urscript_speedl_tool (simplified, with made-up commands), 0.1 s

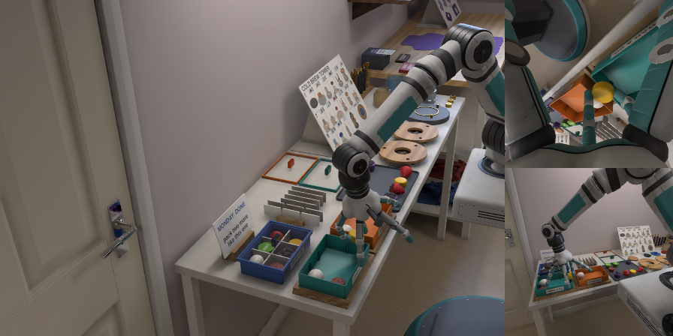R 258 886 1268, 23 96 15, -79 10 61, 116, tips 0 -119 127, 112 -36 129, 31 44 146, -15 20 156, -112 -36 129. Base. Camera 988, -3 47 88, 100 6 0

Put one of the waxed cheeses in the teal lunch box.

speedl(in_tool([0.061, -0.018, 0.013, 0.00, 0.00, 0.00]), a=5)
rq_move(73)
set_thumb([0.000, 0.000, 0.000])
set_index([0.000, 0.000, 0.000])
set_middle([0.000, 0.000, 0.000])
set_ring([0.000, 0.000, 0.000])
set_little([0.000, 0.000, 0.000])
set_base([0.000, 0.000, 0.00])
